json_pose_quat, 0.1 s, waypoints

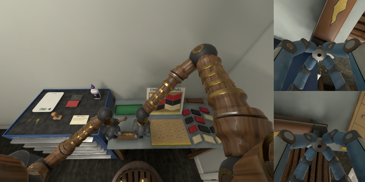R 395 -52 104, 0 0 -100, -64 -77 1, 23, tips 0 -21 178, 22 0 178, 0 21 178, -21 0 178. L 403 159 105, -1 0 -100, -41 -91 1, 24, tips 0 22 178, 22 0 179, 0 -22 178, -21 1 179. Base. Camera 115 -3 886, 68 -4 -73, -6 -100 0
{"right": {"position": [0.395, -0.052, 0.104], "rotation": [0.003, 0.941, -0.337, -0.002], "gripper": 0.023, "thumb": [0.000, -0.021, 0.178], "index": [0.022, 0.000, 0.178], "middle": [0.000, 0.021, 0.178], "ring": [-0.021, 0.000, 0.178]}, "left": {"position": [0.403, 0.159, 0.105], "rotation": [0.002, 0.978, -0.207, -0.003], "gripper": 0.024, "thumb": [0.000, 0.022, 0.178], "index": [0.022, 0.000, 0.179], "middle": [0.000, -0.022, 0.178], "ring": [-0.021, 0.001, 0.179]}, "base": [0.000, 0.000, 0.000]}

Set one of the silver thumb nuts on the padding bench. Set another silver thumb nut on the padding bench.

{"right": {"position": [0.411, -0.052, 0.115], "rotation": [0.002, 0.943, -0.332, -0.002], "gripper": 0.008, "thumb": [0.000, -0.011, 0.173], "index": [0.010, -0.001, 0.172], "middle": [0.001, 0.009, 0.172], "ring": [-0.010, 0.000, 0.172]}, "left": {"position": [0.419, 0.158, 0.122], "rotation": [0.002, 0.945, -0.326, 0.000], "gripper": 0.009, "thumb": [0.000, 0.010, 0.172], "index": [0.002, 0.001, 0.168], "middle": [0.001, -0.004, 0.168], "ring": [-0.003, -0.001, 0.169]}}
